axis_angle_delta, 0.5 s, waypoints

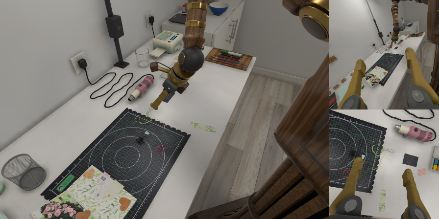R 343 -462 145, 35 -34 -87, -70 -71 0, 100. L 442 122 376, -7 -100 -7, -99 8 -10, 100. Camera 455 45 608, -16 -68 -72, -97 26 -3

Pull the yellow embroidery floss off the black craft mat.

right position: 1.2 -1.6 -4.3; rotation: 0.57 0.58 0.58 0.3; gripper: 5.9
left position: 0.0 0.0 0.0
